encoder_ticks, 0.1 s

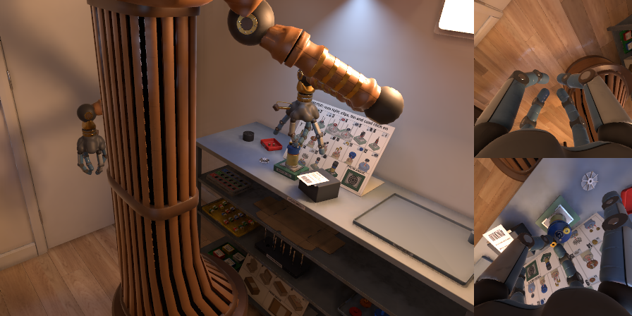R joints 53 65 -108 124 59 -91 72, 493 -143 956, 0 0 -100, 100 6 0, 9, tips 0 -14 179, 122 0 175, 1 15 179, -116 0 177. L joints 44 44 127 102 -35 -76 20, -115 559 702, 0 0 -100, 99 17 0, 30, tips 0 25 179, 24 0 179, 0 -25 179, -25 0 179. Torso joints 483. Base. Camera -652 -1023 1589, 60 66 -45, 76 -65 5
2648,2782,819,3460,2722,1017,2867,9,0,-14,179,122,0,175,1,15,179,-116,0,177,2552,2544,3488,3211,1652,1187,2273,30,0,25,179,24,0,179,0,-25,179,-25,0,179,483,0,0,2048

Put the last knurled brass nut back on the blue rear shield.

2648,2781,817,3457,2720,1019,2865,0,0,-7,175,122,0,175,1,4,173,-116,0,177,2551,2544,3488,3211,1652,1187,2273,30,0,25,179,25,0,179,0,-24,179,-24,0,179,483,0,0,2048
